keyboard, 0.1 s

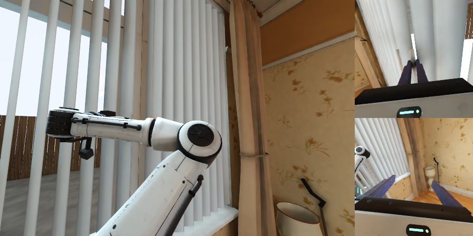R 397 195 -218, 14 15 98, 92 36 -18, 128. L -199 -15 525, 22 0 98, -98 0 22, 16. Camera 1335, 0 -9 100, 100 0 0

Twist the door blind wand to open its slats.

L> q4 x16
